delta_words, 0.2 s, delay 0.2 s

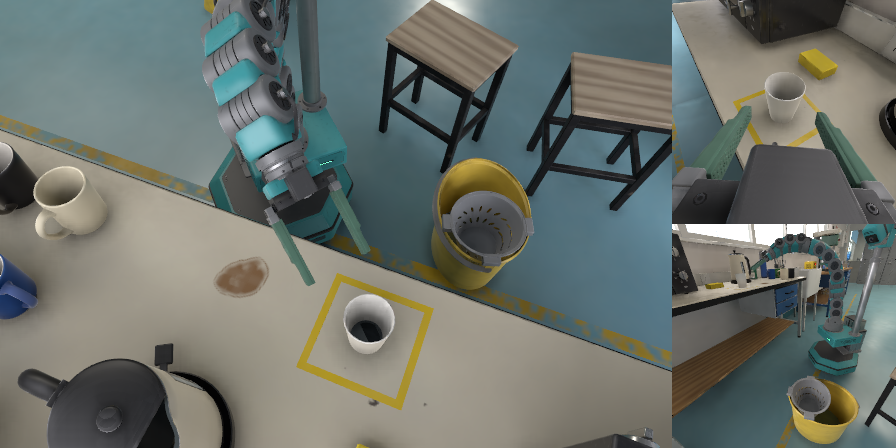R -3 636 301, 46 50 -73, -84 0 -54, 80. Camera 1549, 0 87 49, 100 0 0

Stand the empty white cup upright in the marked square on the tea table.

done
